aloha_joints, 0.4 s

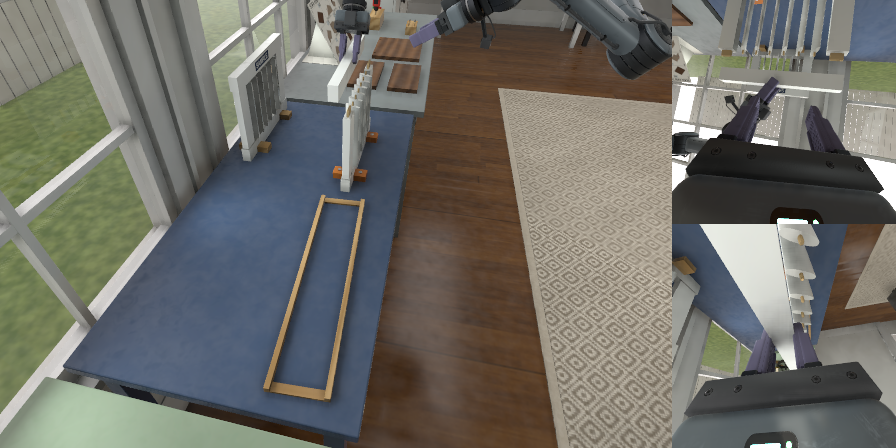R joints 91 31 -97 102 -54 -12 110, 551 -20 332, 34 38 -86, -74 67 0, 28. L joints 25 58 -10 130 -68 -1 79, 456 176 435, 43 -69 -58, 85 52 0, 66. Torso joints 525. Base. Camera 1148 984 767, -35 -64 -68, -87 48 0
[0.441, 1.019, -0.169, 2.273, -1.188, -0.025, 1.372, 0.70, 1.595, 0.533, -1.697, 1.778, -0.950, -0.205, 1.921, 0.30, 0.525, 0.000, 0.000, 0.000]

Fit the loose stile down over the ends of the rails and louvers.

[0.441, 1.019, -0.169, 2.273, -1.188, -0.025, 1.372, 0.70, 1.573, 0.495, -1.693, 1.834, -0.962, -0.274, 1.992, 0.00, 0.526, 0.000, 0.000, 0.000]
